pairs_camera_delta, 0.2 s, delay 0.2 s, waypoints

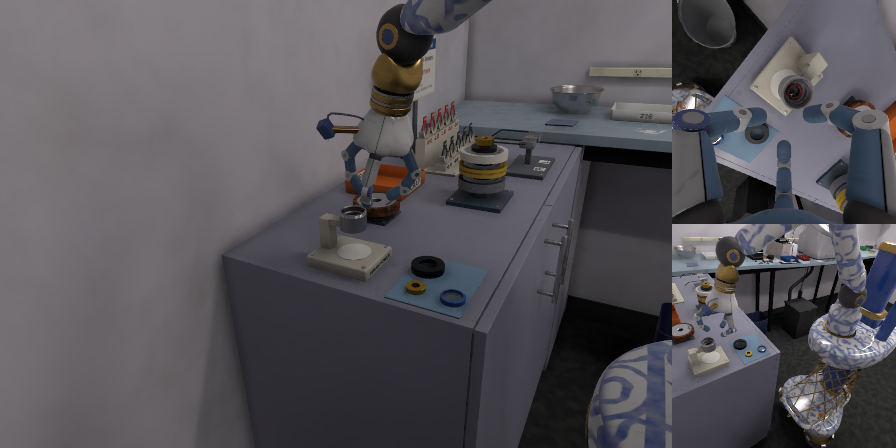R 57 -44 756, -13 81 57, 31 -51 80, 46, tips 0 -29 135, 27 16 136, -28 16 137. Base. Camera 410, -5 -91 -42

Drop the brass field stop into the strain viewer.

position x=+20 y=+12 z=-28 rotation rx=+11.9 ry=-5.3 rz=+10.2 grip=-6 thumb thumb_x=+0 thumb_y=-1 thumb_z=-2 index index_x=-5 index_y=-3 index_z=-5 middle middle_x=+5 middle_y=-3 middle_z=-5 | base forward=+0 left=-1 turn_left=-0.1
